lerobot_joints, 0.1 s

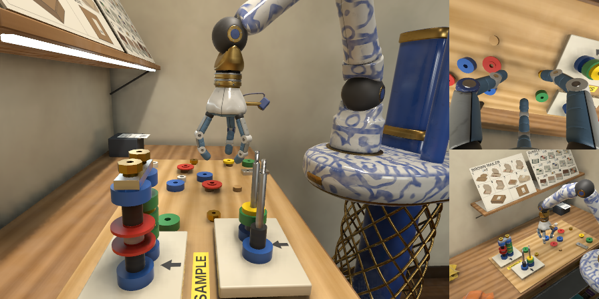R joints -24 26 -22 106 13 50 -60, 501 48 141, 0 0 -100, 56 83 0, 65, tips 0 -40 147, 35 20 147, -35 20 147. Torso joints 525. Base. Camera 713 600 300, -35 -91 -25, -94 35 4
{"j1.pos": -24.2, "j2.pos": 26.1, "j3.pos": -22.4, "j4.pos": 106.1, "j5.pos": 12.5, "j6.pos": 49.9, "j7.pos": -60.1, "grip.pos": 45, "thumb_x.pos": 0.0, "thumb_y.pos": -40.4, "thumb_z.pos": 146.5, "index_x.pos": 34.7, "index_y.pos": 20.1, "index_z.pos": 146.7, "middle_x.pos": -35.1, "middle_y.pos": 20.2, "middle_z.pos": 146.5, "t1.pos": 524.9, "forward.pos": 0.0, "left.pos": 0.0, "turn_left.pos": 0.0}

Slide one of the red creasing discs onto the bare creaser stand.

{"j1.pos": -18.7, "j2.pos": 27.5, "j3.pos": -23.1, "j4.pos": 108.6, "j5.pos": 14.3, "j6.pos": 46.5, "j7.pos": -62.8, "grip.pos": 46, "thumb_x.pos": 0.0, "thumb_y.pos": -40.5, "thumb_z.pos": 146.5, "index_x.pos": 34.6, "index_y.pos": 20.7, "index_z.pos": 146.6, "middle_x.pos": -35.4, "middle_y.pos": 20.7, "middle_z.pos": 146.4, "t1.pos": 524.9, "forward.pos": 0.0, "left.pos": 0.2, "turn_left.pos": 0.0}
